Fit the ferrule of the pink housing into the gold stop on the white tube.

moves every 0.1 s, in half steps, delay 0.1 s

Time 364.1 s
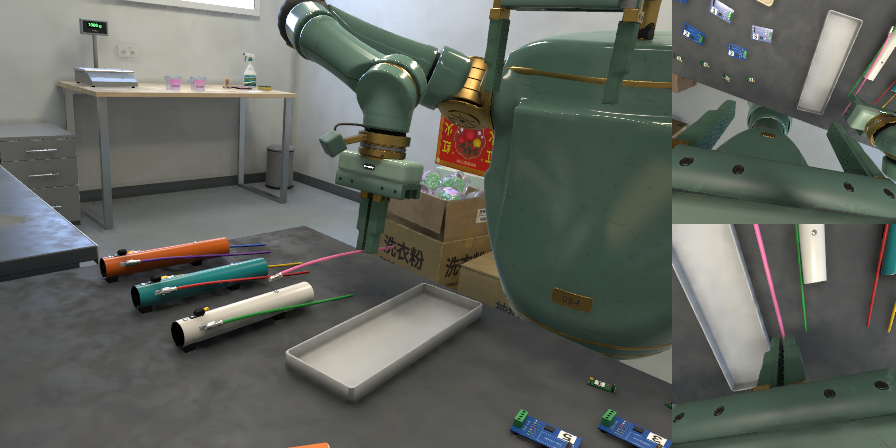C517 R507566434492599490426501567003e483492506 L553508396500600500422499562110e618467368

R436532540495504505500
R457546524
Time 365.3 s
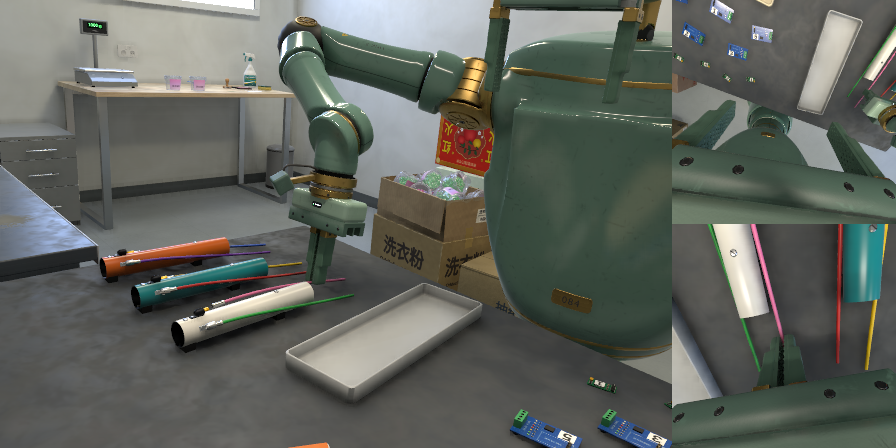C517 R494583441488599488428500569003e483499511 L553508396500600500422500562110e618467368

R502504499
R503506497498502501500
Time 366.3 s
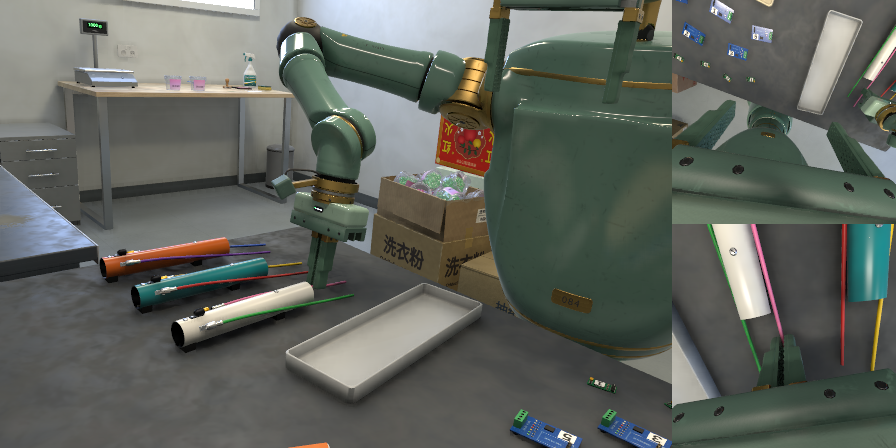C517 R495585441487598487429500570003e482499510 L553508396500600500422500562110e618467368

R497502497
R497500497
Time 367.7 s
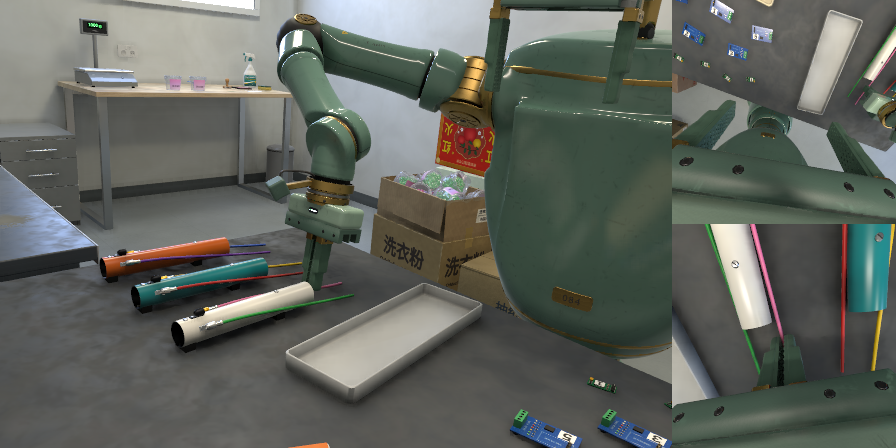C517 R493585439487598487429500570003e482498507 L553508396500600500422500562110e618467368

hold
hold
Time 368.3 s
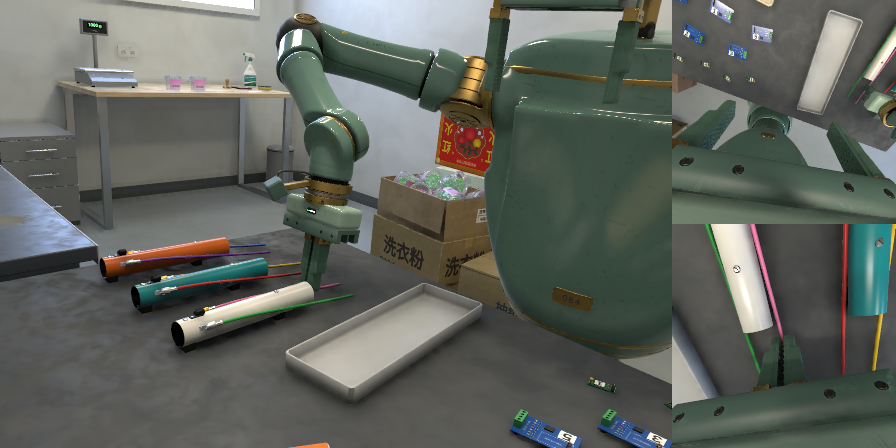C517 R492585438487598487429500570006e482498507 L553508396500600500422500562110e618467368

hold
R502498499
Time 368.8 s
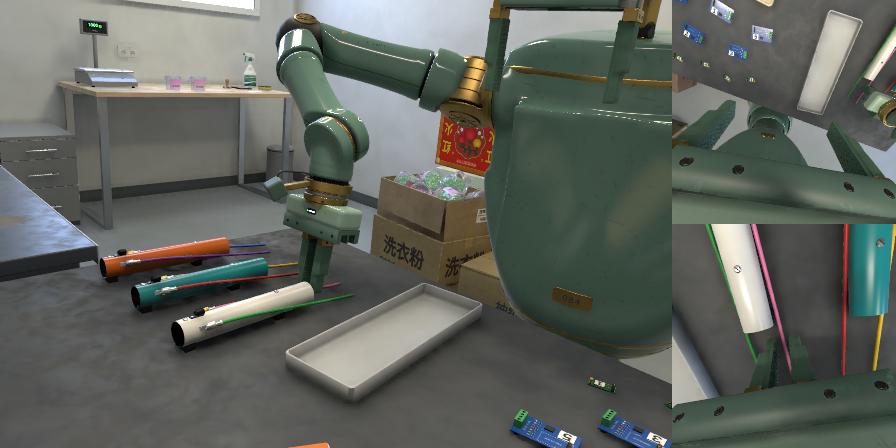C517 R492584438487598487429500570014e482497507 L553508396500600500422500562110e618467368

R501448502
R500430500500500500532
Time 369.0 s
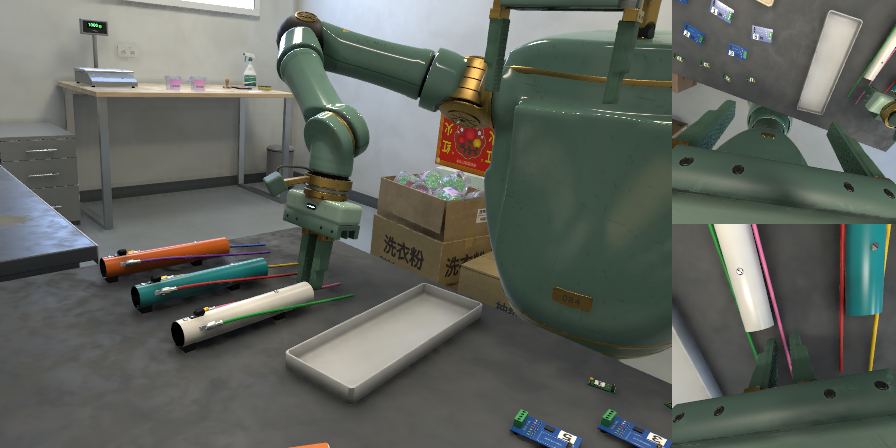C517 R492581438487598487429500570033e483495509 L553508396500600500422500562110e618467368

R500426500e511474524
R500432500500500500510e510482520
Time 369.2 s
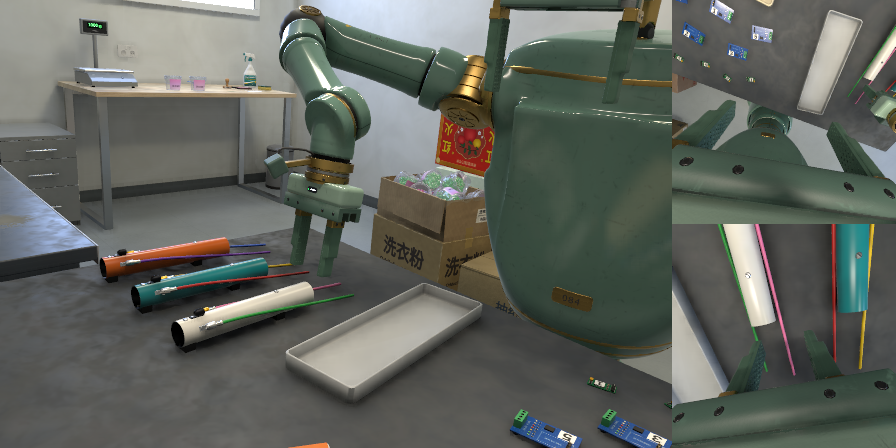C517 R492573438487598487429500570060e484492512 L553508396500600500422499562110e618467368

R500450500
R500468500
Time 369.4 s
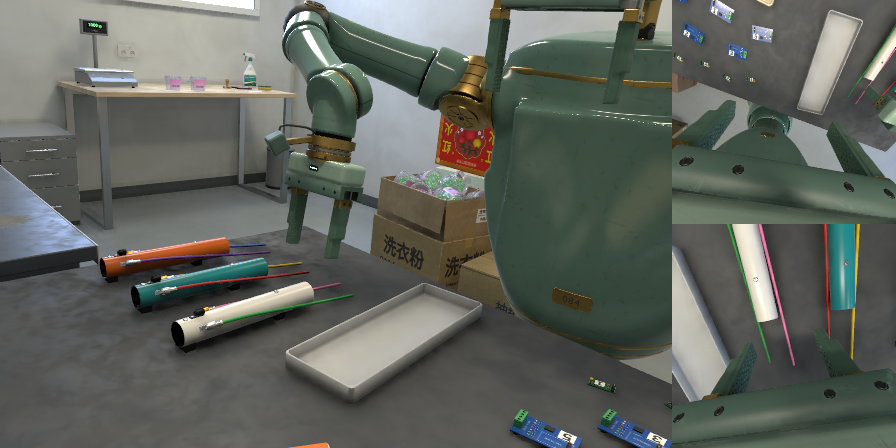C517 R492566438487598486429501570070e485491513 L553508396500600500422500562110e618467368

R500484500
R500494500
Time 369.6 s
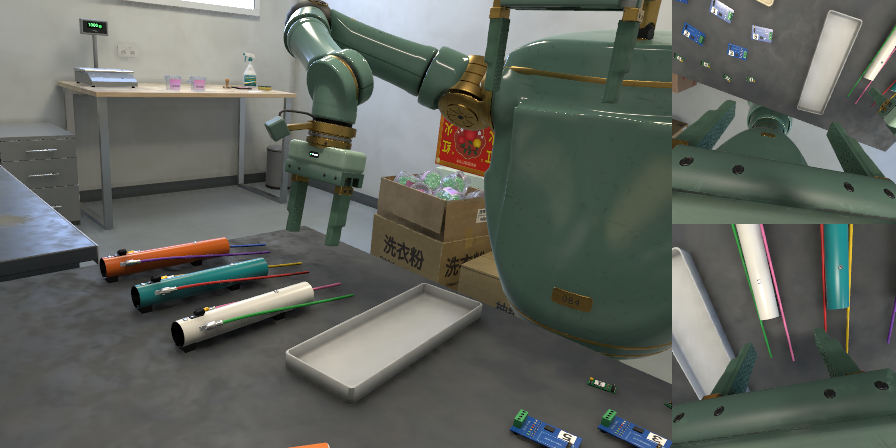C517 R492564438487598487429501570070e486490514 L553508396500600500422499562110e618467368

hold
hold
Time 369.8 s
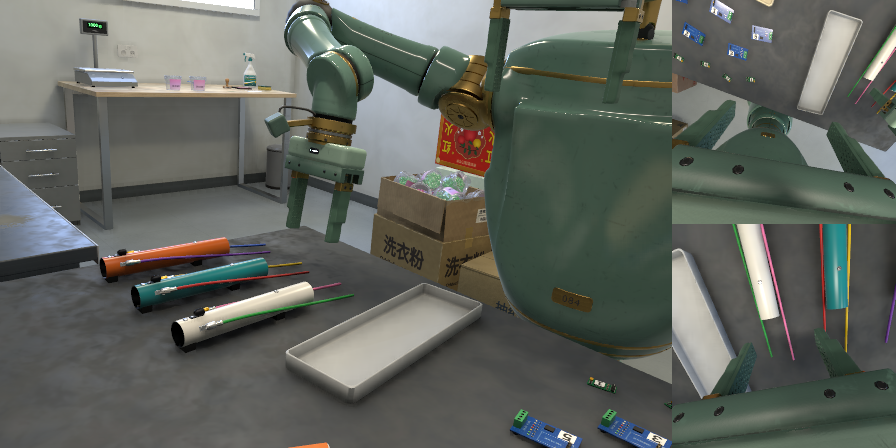C517 R492563438488598487429500570070e486490514 L553508396500600500422500562110e618467368

hold
hold
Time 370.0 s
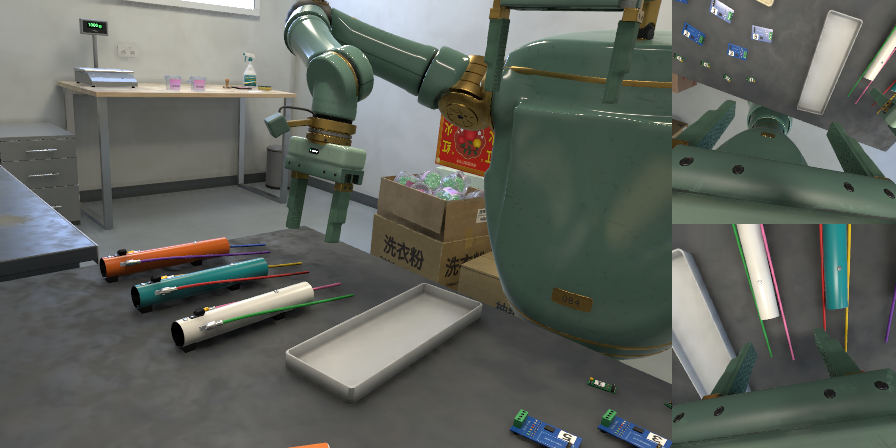C517 R492563438488598487429500570070e486490514 L553508396500600500422500562110e618467368

hold
hold
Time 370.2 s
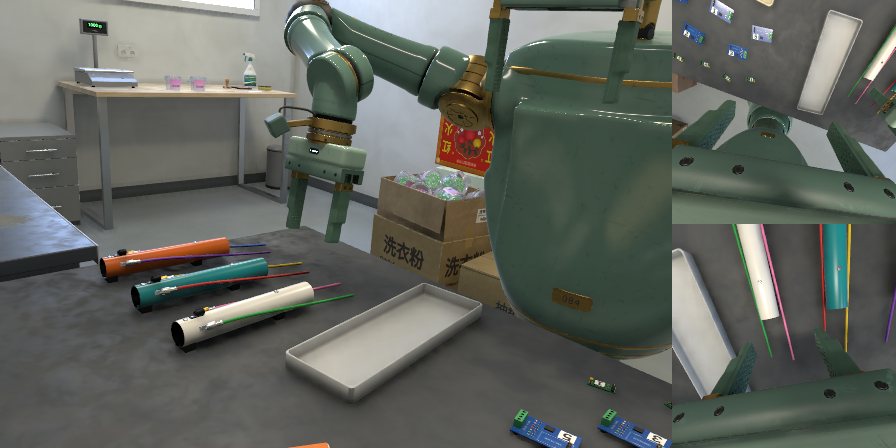C517 R492564438488598487429500570070e486490514 L553508396500600500422500562110e618467368

hold
hold
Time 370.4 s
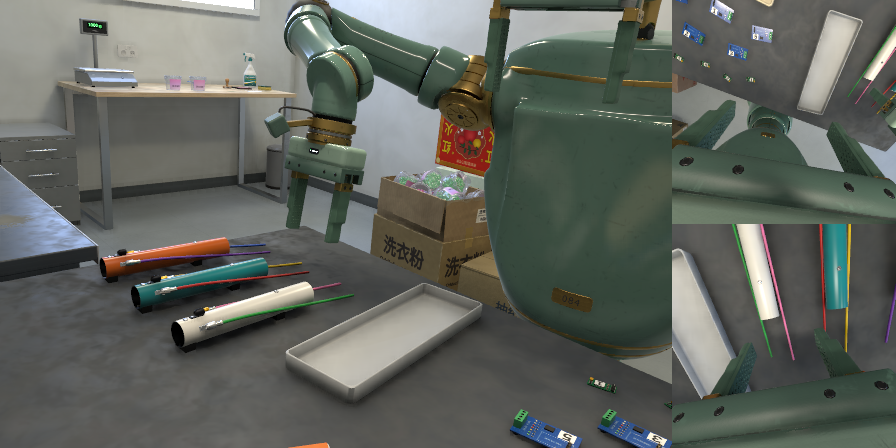C517 R492564438488598487429500570070e486490514 L553508396500600500422500562110e618467368

done
